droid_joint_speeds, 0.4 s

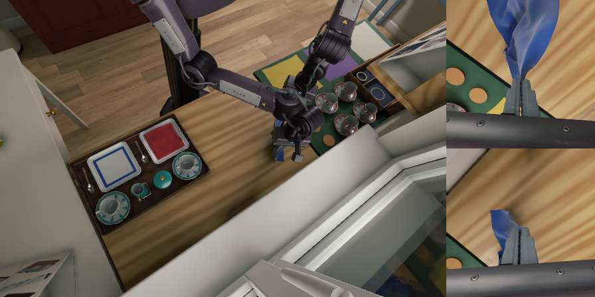R joints 36 -10 -21 66 22 -103 41, 595 -50 196, 0 0 -100, -64 -77 0, 2. L joints 89 28 -107 92 -72 -2 94, 482 110 195, 0 0 -100, -87 -50 0, 2. Torso joints 856. Base. Camera 630 -444 886, -21 30 -93, 62 78 12

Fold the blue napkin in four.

[0.02, 0.11, -0.17, 0.23, 0.30, -0.26, 0.45, 1.00, 0.31, 0.00, -0.19, 0.00, 0.05, 0.28, -0.26, 1.00, -0.002, 0.000, 0.000, 0.000]
